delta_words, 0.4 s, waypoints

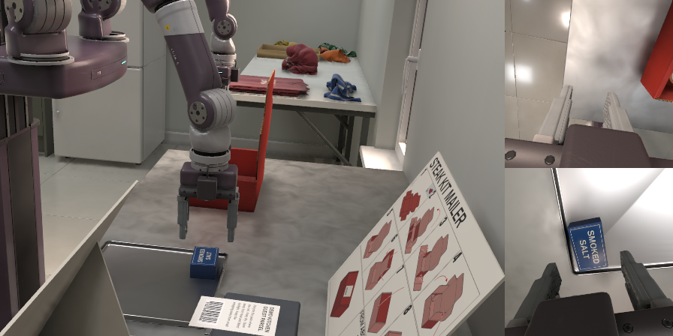R -52 451 960, 1 100 0, -100 1 3, 74. L -64 375 1610, 0 100 1, -11 1 -99, 40. Base. Camera 526, 2 32 95, 100 -6 0

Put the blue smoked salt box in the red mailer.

R left 4 down 45 near 2 tipaway 0 L right 0 tipaway 0 B500500500
